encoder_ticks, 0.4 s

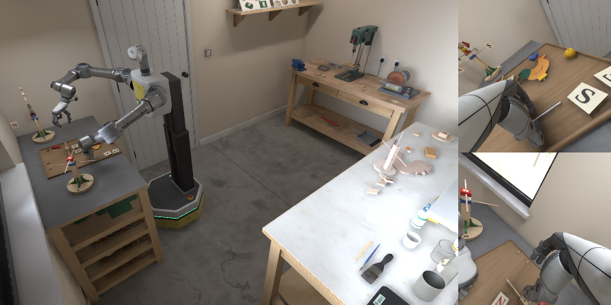R joints 71 70 -63 107 -110 58 -135, 627 -196 1122, 1 8 -100, 97 25 3, 53, tips 13 16 134, 26 86 135, 7 86 135, -11 44 71. L joints 74 33 -99 99 80 -26 -9, 553 -51 872, 0 0 -100, 1 100 0, 7, tips 17 -34 122, 19 -68 123, 7 -47 80, -11 -43 72. Torso joints 822. Base. Camera 750 1804 2081, -50 -63 -59, -78 62 0
2857,2846,1327,3264,794,2708,517,53,13,16,134,26,86,135,7,86,135,-11,44,71,2894,2422,920,3179,2959,1757,1942,7,17,-34,122,19,-68,123,7,-47,80,-11,-43,72,822,0,0,2048

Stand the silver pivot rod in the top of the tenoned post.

2857,2846,1327,3264,794,2708,517,53,13,17,134,26,86,135,7,85,135,-11,44,71,2891,2421,919,3177,2957,1759,1941,1,17,-38,122,19,-64,123,6,-47,81,-11,-43,72,822,0,0,2048
